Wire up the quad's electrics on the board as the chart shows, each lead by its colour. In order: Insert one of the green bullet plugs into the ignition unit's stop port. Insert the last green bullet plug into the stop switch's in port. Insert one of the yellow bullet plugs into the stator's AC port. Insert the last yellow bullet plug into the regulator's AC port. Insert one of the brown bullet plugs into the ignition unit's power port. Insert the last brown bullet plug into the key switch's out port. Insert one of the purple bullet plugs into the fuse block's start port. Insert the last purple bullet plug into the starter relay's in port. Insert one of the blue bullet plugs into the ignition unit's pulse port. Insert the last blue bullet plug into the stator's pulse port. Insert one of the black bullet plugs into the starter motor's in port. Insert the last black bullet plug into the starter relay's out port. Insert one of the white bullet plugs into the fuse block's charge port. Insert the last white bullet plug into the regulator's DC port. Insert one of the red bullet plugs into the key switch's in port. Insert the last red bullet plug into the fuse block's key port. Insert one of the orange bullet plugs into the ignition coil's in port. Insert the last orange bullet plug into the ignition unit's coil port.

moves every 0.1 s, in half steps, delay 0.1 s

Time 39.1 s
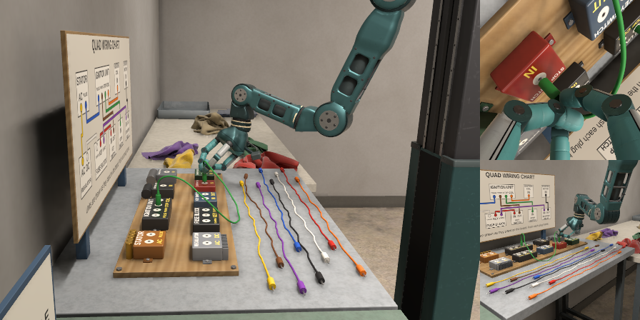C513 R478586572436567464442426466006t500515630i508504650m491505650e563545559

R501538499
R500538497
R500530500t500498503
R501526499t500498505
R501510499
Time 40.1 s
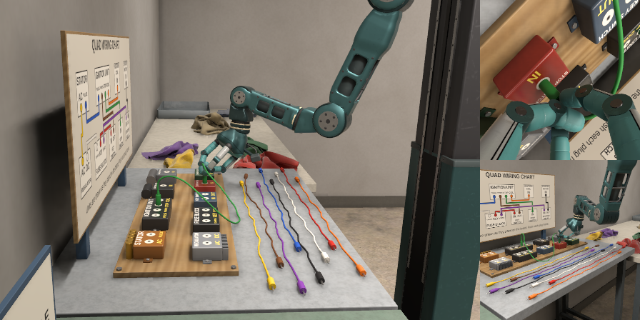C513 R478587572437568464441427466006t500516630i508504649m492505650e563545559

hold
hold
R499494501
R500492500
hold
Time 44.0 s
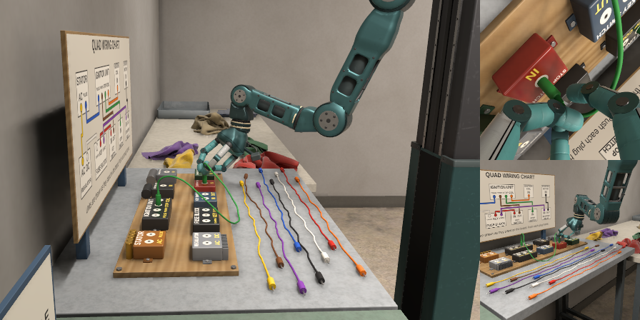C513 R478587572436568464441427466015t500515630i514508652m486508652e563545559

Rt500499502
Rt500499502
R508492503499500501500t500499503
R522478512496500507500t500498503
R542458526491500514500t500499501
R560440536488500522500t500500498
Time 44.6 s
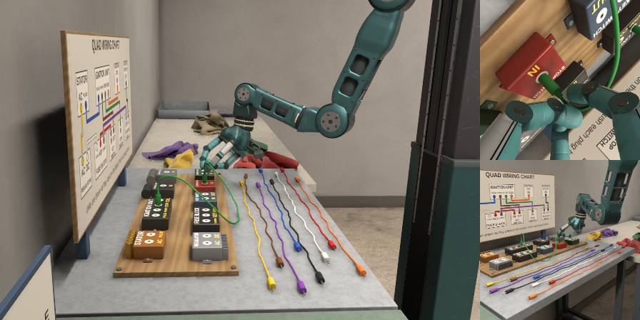C513 R480585573435566463442425467014t500514633i514508652m486508652e565545559

R573432546490496527500t500501497
R578438558494488525500
R563460559508480511500
R535494550524474493500
R512516538536472477500
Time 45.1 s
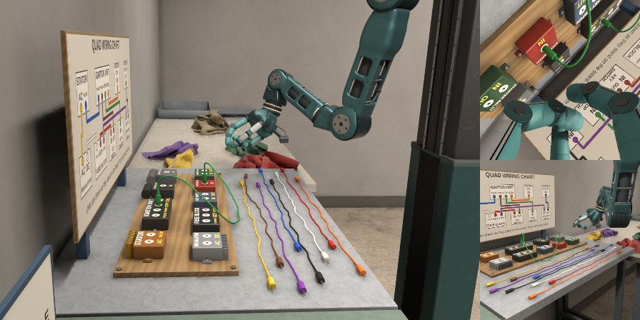C513 R498570586429554455459416464015t500515630i514508652m486508652e575547561

R502522531539474471500
R501518527540476470500
R502516525541476471500t500500501
R503510520540478470500
R501506516540478470500t500499501
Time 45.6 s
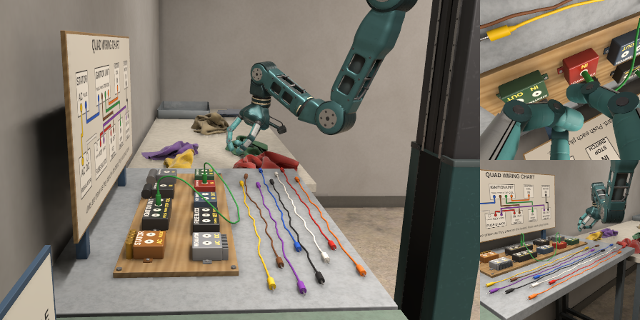C513 R500575595456583465454446429015t500515631i514508652m486508652e566544565

R498502510542480468500t500499501
R496500504542482468500t500499501
R496500499543482470500t500500502
R499500493544482471500t500500501
R499502487544482474500t500501498
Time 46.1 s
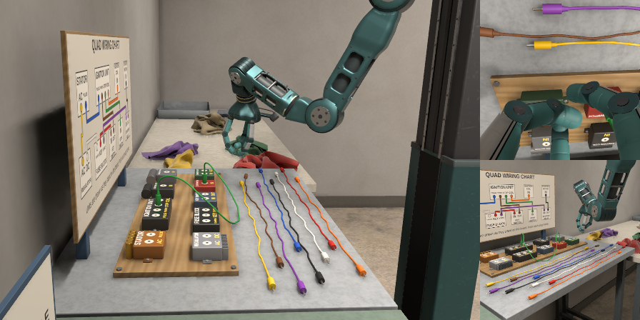C513 R500576597486599494460489409014t500514633i514508652m486508652e558542561

R499504484546482475500
R502508482546482478500
R503514480547480482500t500500499
R505518479547478485500
R506518477547476488500
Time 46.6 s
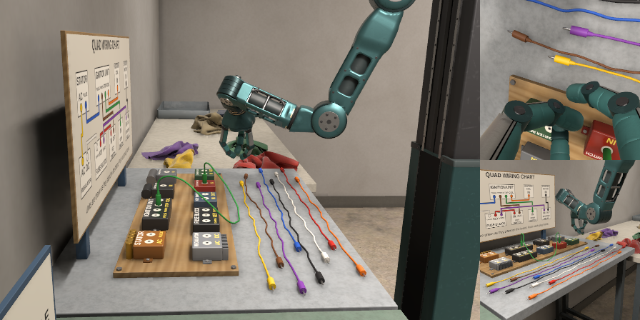C513 R501578593503594534478534409015t500515630i514508652m486508652e559544551

R510520479545474489500
R514524480543474492500
R516532485535476493500t500500501
R513542490528480495500
R509538494517486497500t500500501
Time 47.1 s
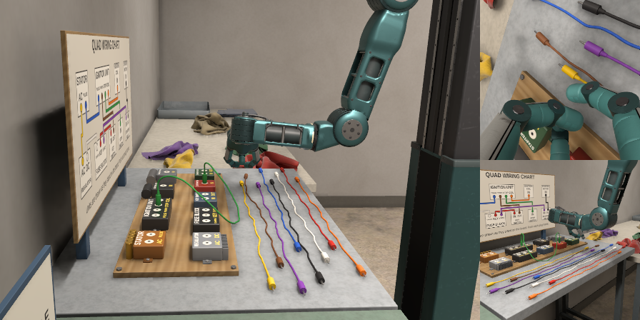C513 R504584589499575567501567425015t500515631i514508652m486508652e569548544

R504522496508494500500t500500501
R501506499t500499501
Rt500499502
Rt500499502
R498506513
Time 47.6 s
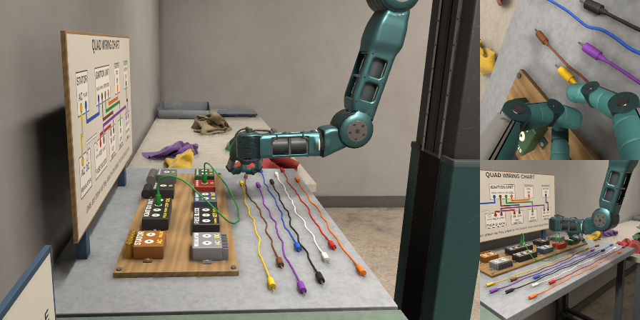C513 R505588589496570571504571430014t500514633i514508652m486508652e572548544

R498518533499498499500t500501497
R498530547500496500500
R499538548500496500500
R499538540t500500499
R498530524
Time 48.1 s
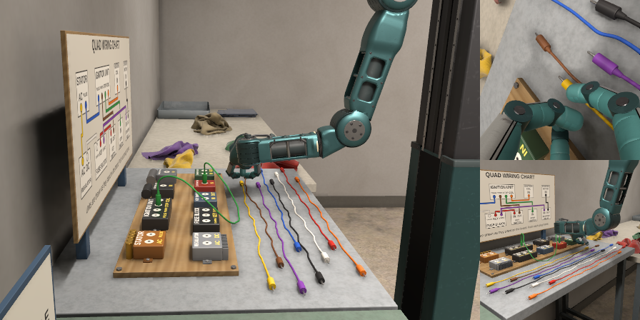C513 R504595598495571571506571430015t500515630i514508652m486508652e572548545

R498522510
R500516503
R497512500
R490506498t500500501
R483500497
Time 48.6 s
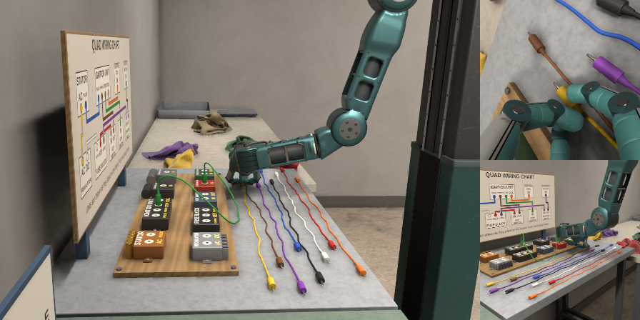C513 R503599600495571571506571430014t500515630i514508652m486508652e570548546

R482500498t500500501
R482500498t500500501i499500500
R487500498t500499502
Rt500499502i499499501
R503502500t500499502
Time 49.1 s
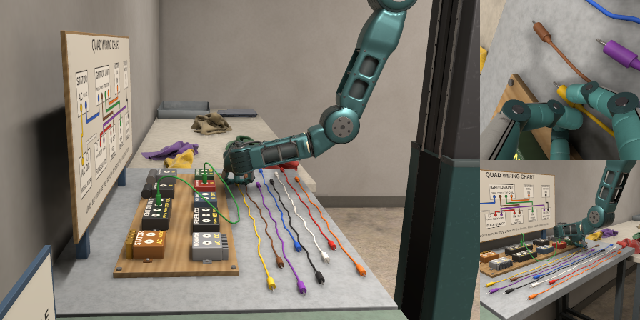C513 R500599600495571571506571430014t500514632i514508652m486508652e565546546

R506506500t500500501
R506512500t500501497
R503512500i501500500
Ri501501499m500500501
Rt500500499i502501498
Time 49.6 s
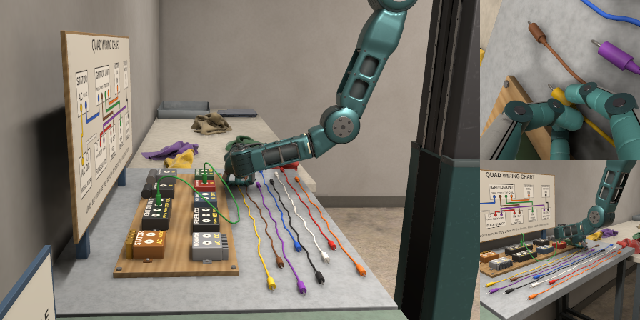C513 R500601600495570571506571430013t500515631i513507653m486508652e565546546

Ri503502498m499500501
Ri503502499
Ri482489489m501500501
R501502501i480489487m507496499
Ri481489486m519489487
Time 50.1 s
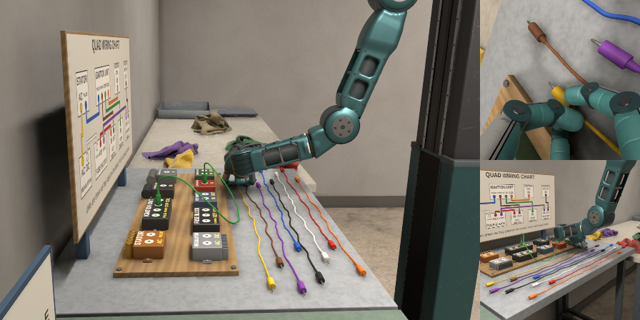C513 R500601600494570571506571430013t500515630i512507649m487507652e565546546

Rt500500501i481489485
hold
Rt500500502m518490488
hold
Rt500499502m518490489
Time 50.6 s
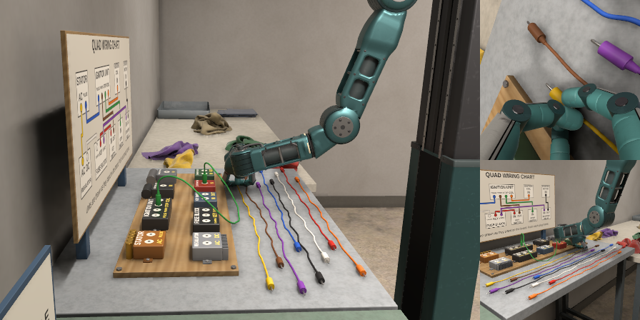C513 R500601600495571571506571430010t500515632i509505648m487507652e565546546

Rt500499502
hold
hold
hold
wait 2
R500478492
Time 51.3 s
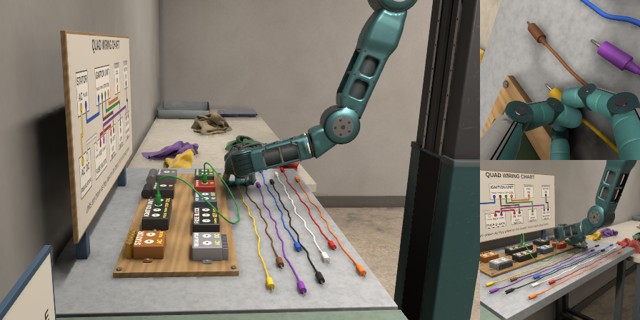C513 R501601600495571571506571430010t500514634i509505648m487507652e565546546

R499450482501500504500
R491424462503500517500
R482414445507500530500
R471418430509498541500
R463430427511498551500
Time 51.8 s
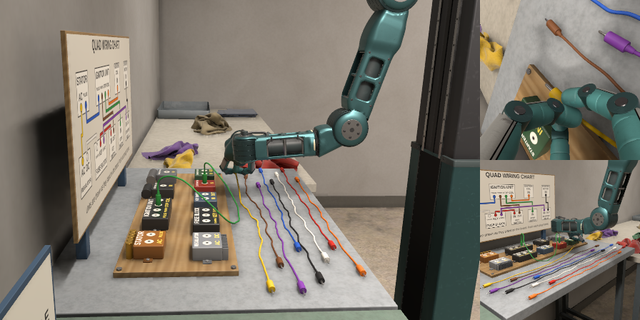C513 R499590594489569571500572430010t500514634i509505648m487508652e570548544

R459440426506500555500
R457442422501500558500
R459446415492498555500
R460452410482498553500
R459464409471498548500
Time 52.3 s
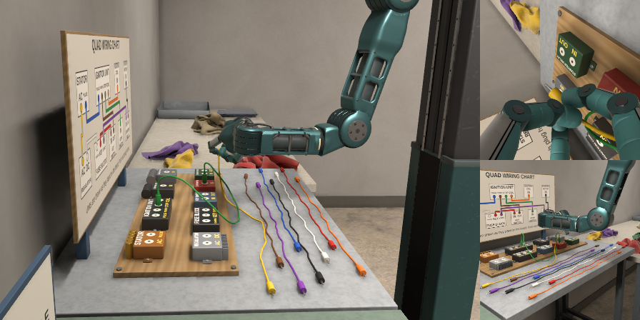C513 R487571572456552573464565433010t500514634i509505648m487508652e569547539

R458474407461498540500
R458484410454498530500
R459490412450496526500
R462494412446494522500
R463496410445494518500
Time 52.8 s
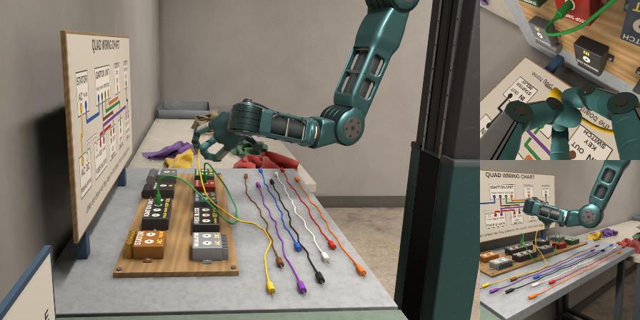C513 R476565548437556554449523417010t500514634i509505648m487508652e562544532

R466496410445494515500
R467494409445494512500
R469492405443494510500
R470492403442496506500
R473492401442498503500
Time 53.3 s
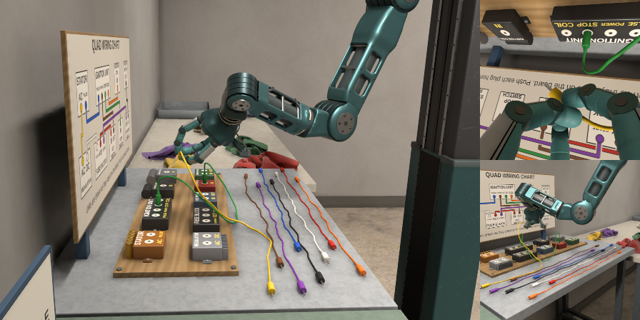C513 R468564526427565524453478415010t500514634i509505648m487508652e556541527

R479492398442498501500
R485494395442498498500
R488496392442500495500
R489498391442500492500
R490504392444500491500
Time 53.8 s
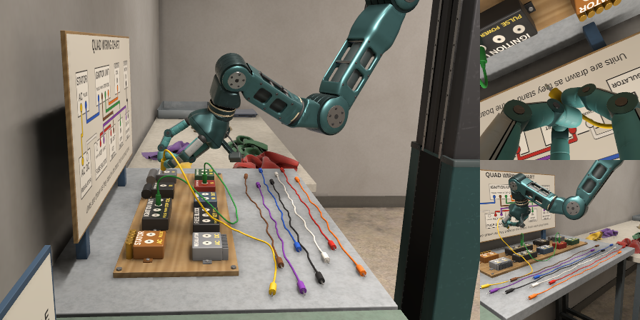C513 R462562495426566485453435440010t500514634i509505648m487508652e550536523

R492524397445500486500
R493548407454502481500
R492574438473502481500
R493588467492500483500
R496582490502498484500
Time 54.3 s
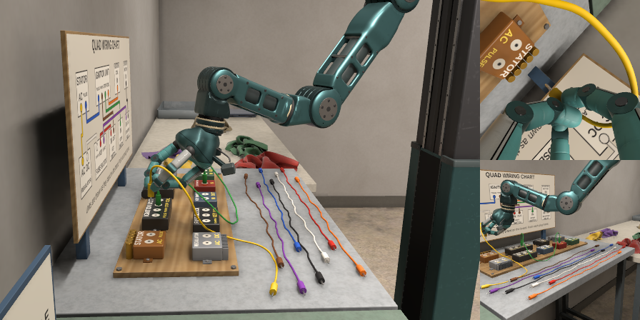C513 R460570470434564460443423471010t500514634i509505648m487508652e544532519

R497560500503498489500
R500534503503498494500
hold
hold
hold
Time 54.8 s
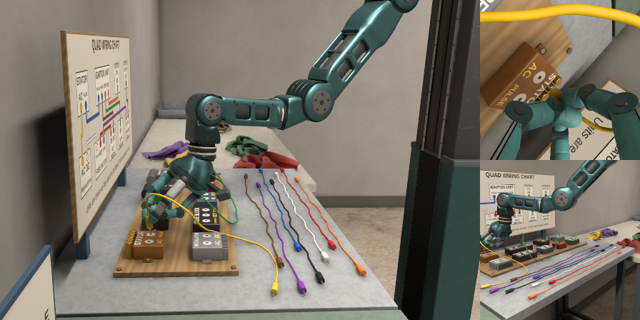C513 R459583468440569460437428469010t500514634i509505648m487508652e541528518

hold
hold
hold
hold
R501506499499500501500
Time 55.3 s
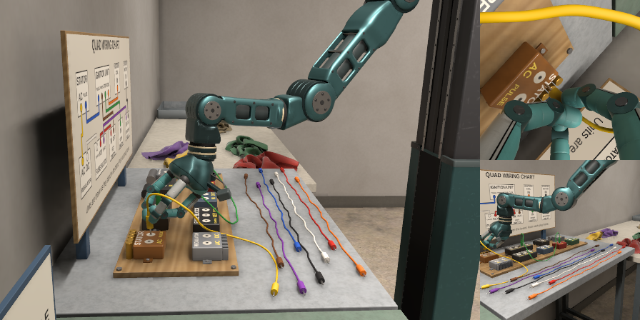C513 R459583468440569461437428469010t500514634i509505648m487508652e541528518

R501514499496500501500
R501516499
R500512500
R500508500
R500508500
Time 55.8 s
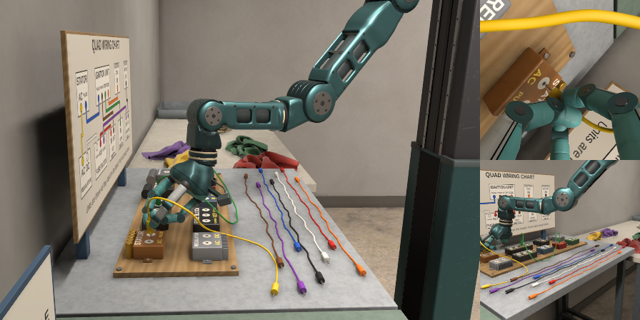C513 R459586468439568459438427471010t500514634i509505648m487508652e541529518

R500510500
R500510500
R501514501500500500500
R501518501
hold
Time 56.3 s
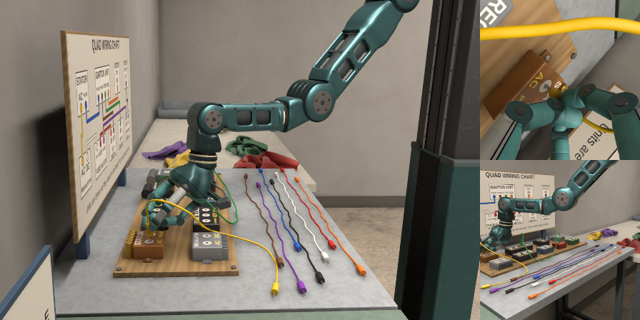C513 R459587468439568459438427471010t500514634i509505648m487508652e541529518

hold
hold
hold
R504508501
R506504503
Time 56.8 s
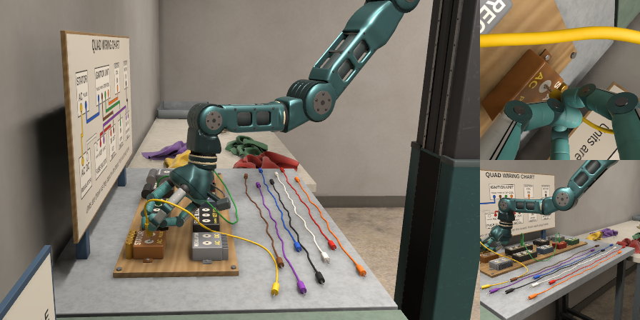C513 R459588468438567459439426471010t500514634i509505647m487508652e541529518

R503502503
Rt500500496
Rt500498497
Rt500500496
Rt500501498
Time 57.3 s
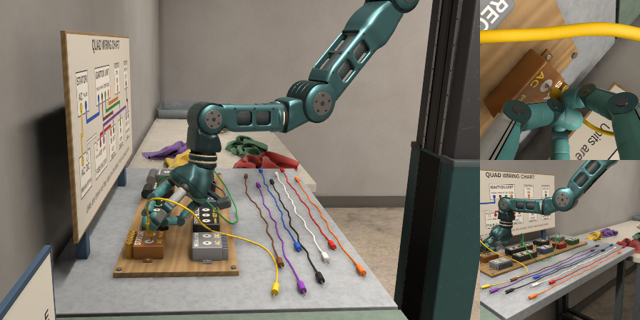C513 R459587468439568459438427471010t500514630i509505648m487508652e541529518

R500500500
R500496500
R500496500501500504500
R500498500503500511500
R501500499501500516500
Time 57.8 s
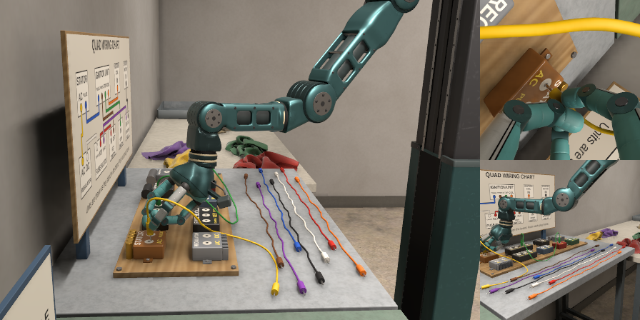C513 R459587468438567459439427471010t500515628i509505648m487508652e542529518

R501500499503500517500
R500500500503500517500
R500500500503500514500
R500502500
R500504500500502503500
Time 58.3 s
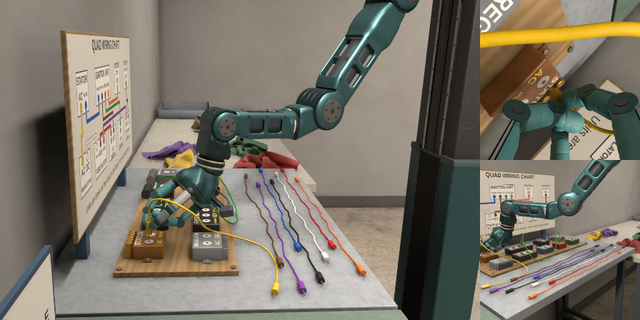C513 R459587468430559461450419469011t500515628i509505648m487508652e547533519

R500506500
R501508501500500500500
R501510501
R500510500
R500512500
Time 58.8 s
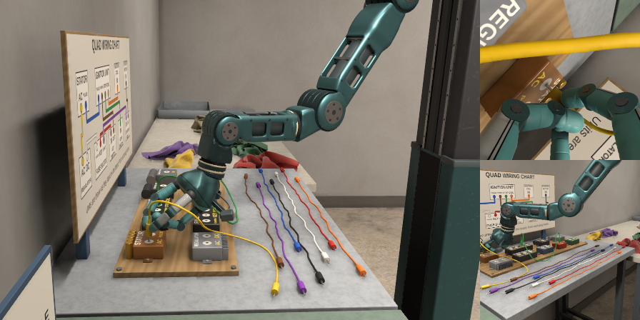C513 R459588468429558461451419469010t500515628i509505648m487508652e548534519

R500514500
hold
hold
hold
hold
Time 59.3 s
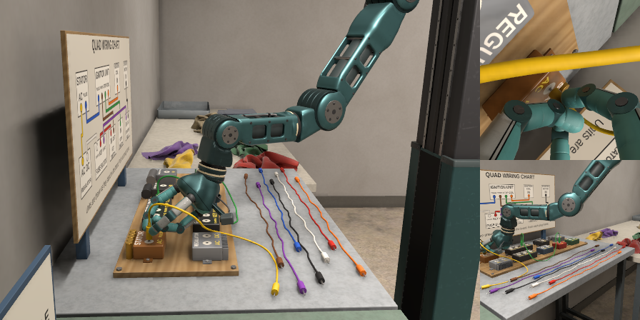C513 R459590468429558461451419469011t500515628i509505648m487508652e547534519

hold
Rt500500501i501500497m498501500
Rt500500502i510506499m496502500
Ri510506498m496503500
Ri510506498
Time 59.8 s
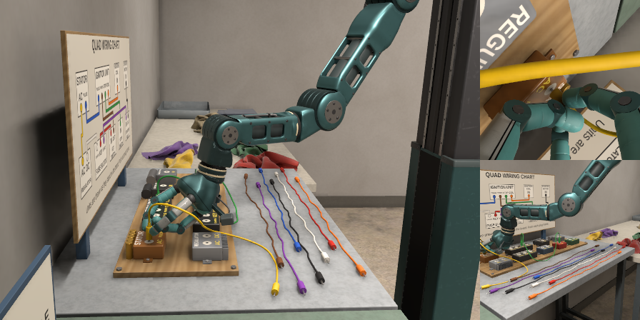C513 R459590468429558461450419469014t500515629i512507646m485509652e547534519

Rt500500501i503502502m501500500
Rt500499502i497498504
Rt500499502i493496503
Rt500499502i495497503
Rt500499502i499499503
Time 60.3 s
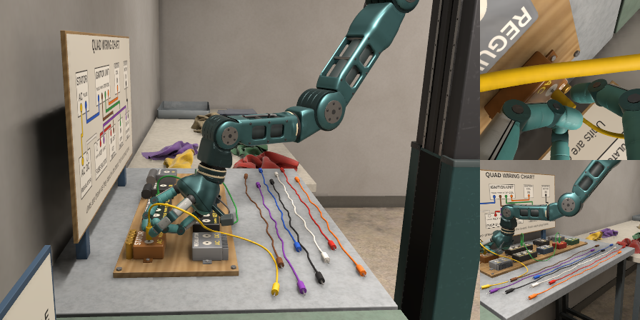C513 R459590468429558461450419469018t500514632i517510649m484509652e547534519

Rt500500501i501500503
Rt500501497
hold
R500498500
R499490501501500496500t500500499
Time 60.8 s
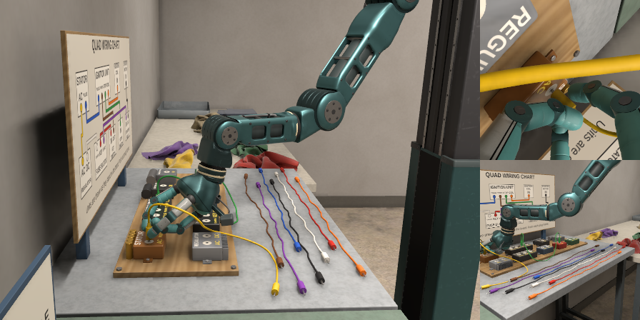C513 R459590468429558461450419469017t500514631i516509652m484509652e547534519

R497480500503500492500
R494474500503500489500
R493478498504500487500
R494486500504500487500
R496492501503500489500
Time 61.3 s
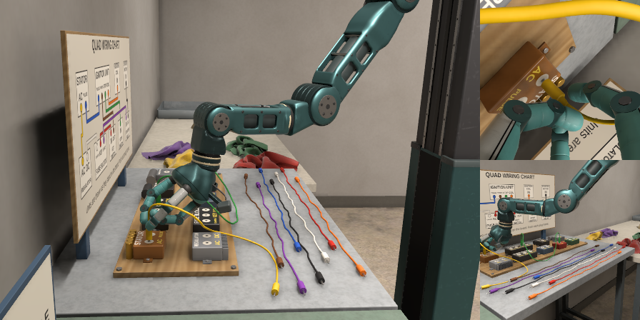C513 R458586468434565463444424467017t500515630i516509652m484509652e544531518

R499498501t500500501
hold
Rt500500501
Rt500500502
Rt500499502
Rt500499502
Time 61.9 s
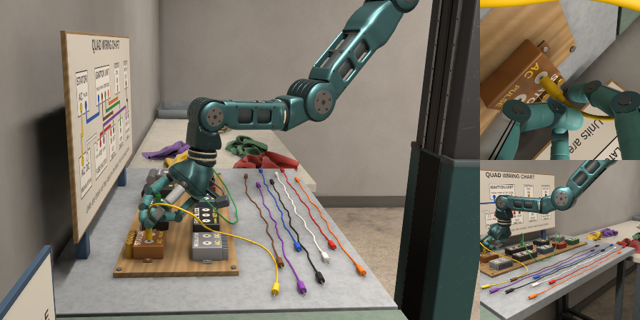C513 R458585468437568463441427466017t500515632i516509652m484509652e541528517

R500500500
Rt500501498i491495500m509495500
Rt500501497i483490492m517490492
Ri484491492m516491492
Ri485491489m514492490
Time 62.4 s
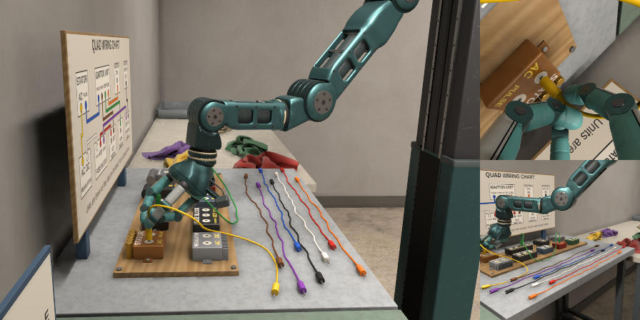C513 R458585468437568463441427466011t500515632i512507652m488507652e541528517

Ri481489485m519489485
Ri481489486
Rm519489486
hold
Rt500500501
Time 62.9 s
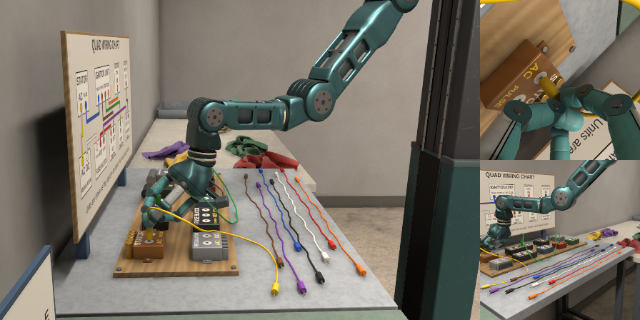C513 R458585468437568463441427466005t500515630i508505650m492504650e541528517

hold
hold
hold
hold
hold
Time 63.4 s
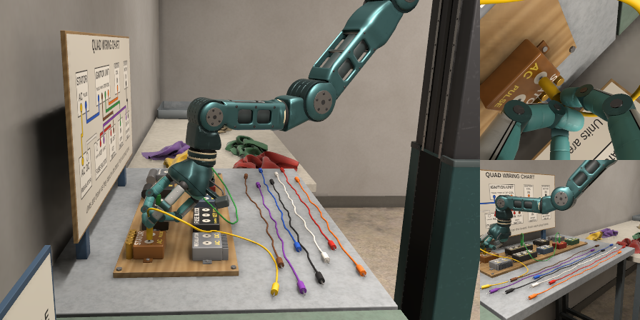C513 R458585468437568463441427466006t500516630i508505650m492504650e541528517

R499504499
R497508497
R499514499
R500520500
R500526500
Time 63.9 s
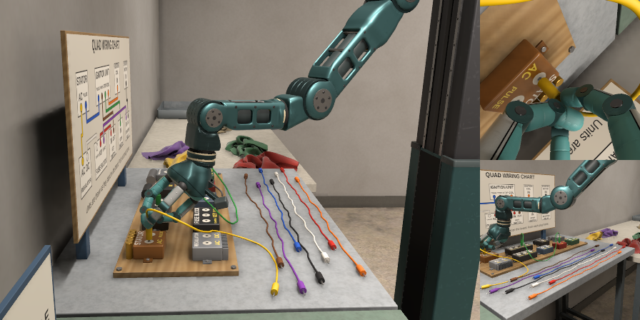C513 R457585468436568463441426466006t500515631i508505650m492504650e540527516

R501532501
R504536501
R503534500
R504534501
R504528501
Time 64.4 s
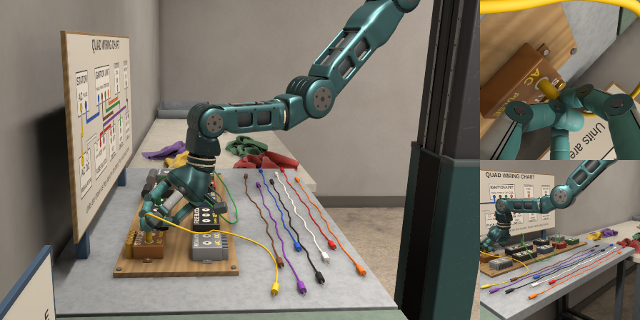C513 R457588467435566462443425467006t500516630i508505649m493504649e539526516

R504512501
R504496501
R504496501
R501498501
hold
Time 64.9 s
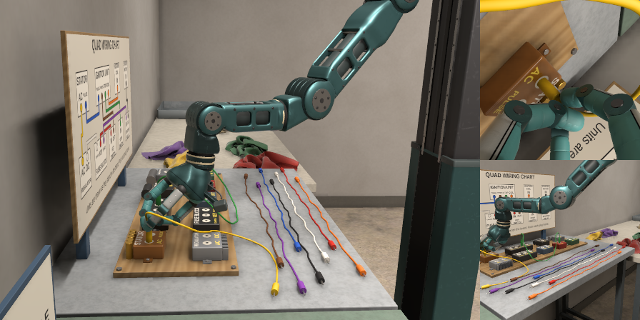C513 R457587467436568463441427466006t500516630i508505649m493504649e540527516

hold
hold
Rt500498503i498499497m502499497
Rt500499500i510506499m490506499
Rt500500499
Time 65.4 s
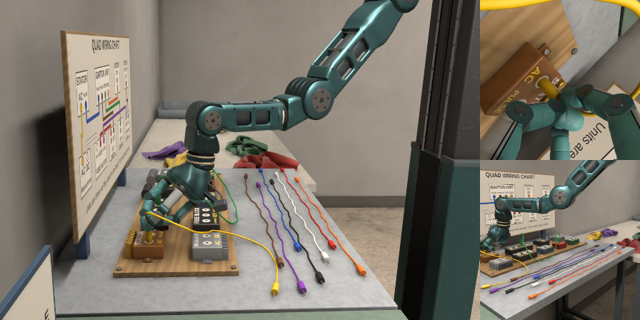C513 R457587467437568463441427466006t500515631i508505650m492505650e540527516

Ri510506499m490506499
Ri502501502m497502502
Ri498499504m502499504
Ri495497503m504497503
Ri496498502m504498502
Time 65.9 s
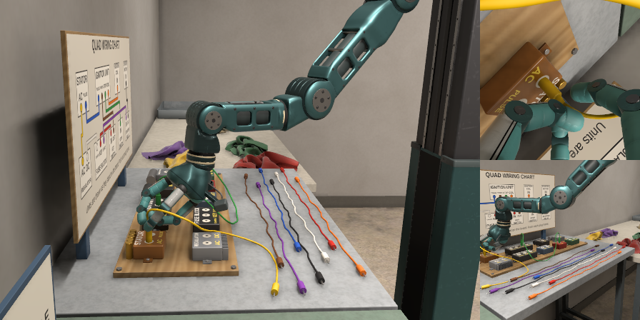C513 R457587468437568463441427466021t500515630i518510651m483510650e540527516

Rt500499501
hold
Rt500499501
Rt500499502
R503498500
R517484509
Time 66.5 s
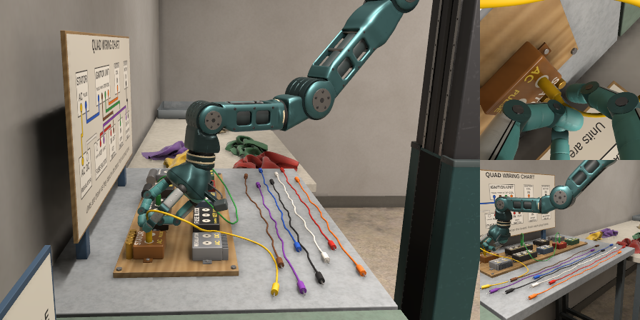C513 R457587468436568463441427466014t500515631i514508652m486508652e540527516

R534466517t500499502
R550444529497500503500t500499502
R565432535494502506500t500500501
R576430535483508505500t500501498
R580436525472514502500t500501497
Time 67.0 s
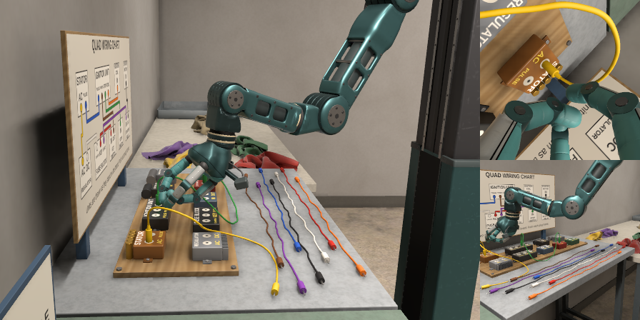C513 R469574474435565462442424469014t500514633i514508652m486508652e550536522

R565460507462518492500
R545486487458522482500
R529500475457524475500t500500499
R524504471457526472500
R524504471457526470500
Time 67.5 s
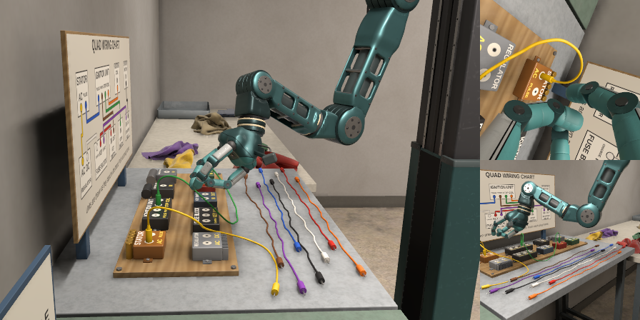C513 R482567472434559453431428507014t500515630i514508652m486508652e562544530

R529502472457524470500
R529498472459524470500t500500501
R530496474462524467500
R530496474464524465500t500500501
R532498475465524464500t500500501
